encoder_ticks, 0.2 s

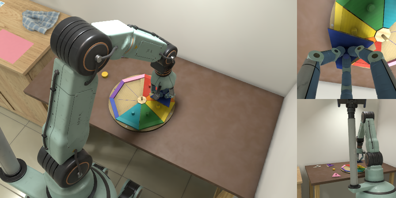R joints 16 10 116 1 40 -86, 390 -125 95, 5 -5 -100, 36 93 -3, 8, tips 0 -12 146, 10 6 146, -11 6 146. Torso joints 187. Base. Camera -188 -351 1025, 48 24 -84, 45 -89 0
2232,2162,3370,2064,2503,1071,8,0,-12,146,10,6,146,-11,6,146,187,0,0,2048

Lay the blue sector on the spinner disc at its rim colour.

2165,2108,3453,2032,2464,1291,0,0,-4,143,1,1,141,-1,1,141,187,0,0,2048
